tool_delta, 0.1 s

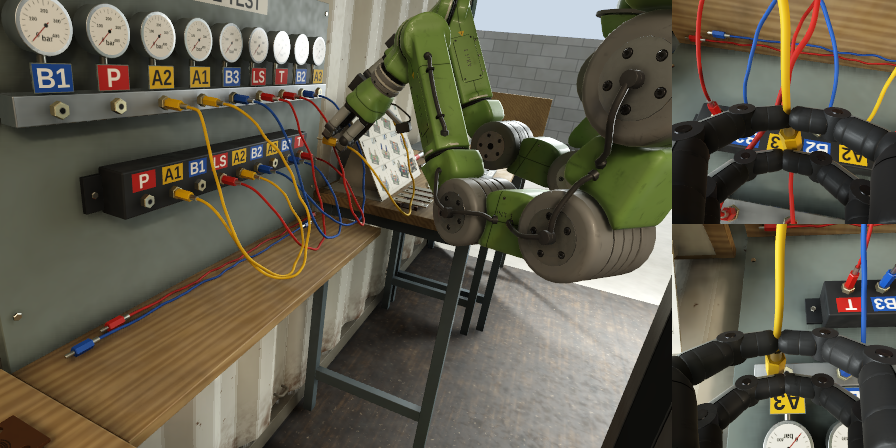R 86 87 1120, -59 75 28, -43 0 -90, 0, tips 18 -10 130, 18 4 130, -18 5 133, -18 -5 132. L 17 170 896, -49 79 36, -42 14 -90, 0, tips 18 10 130, 18 -4 131, -18 -5 133, -18 5 133. Base. Camera 452, 4 36 93, 100 -10 0

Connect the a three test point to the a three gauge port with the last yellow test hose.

R480500521500505499500t500507496i500489493m500483489r500516490 L485496541503502501500t500497498i500505497m500511494r500490495 B500500500
